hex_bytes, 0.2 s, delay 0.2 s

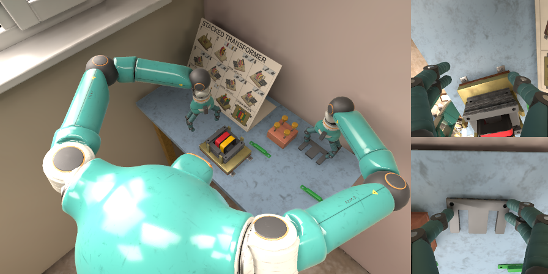R 389 892 513, 1 100 -1, 72 -1 -69, 81, tips 0 -49 145, 12 49 146, -12 48 146. L -53 840 609, 0 100 0, 93 0 36, 89, tips 0 54 145, 12 -53 147, -12 -52 146. Base. Camera 916, -5 84 54, 100 6 0

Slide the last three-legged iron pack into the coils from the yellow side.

8008008008008008007C480091A7F38007547F680075A7F38008008008008008004B0800800800800800800800800800800800800
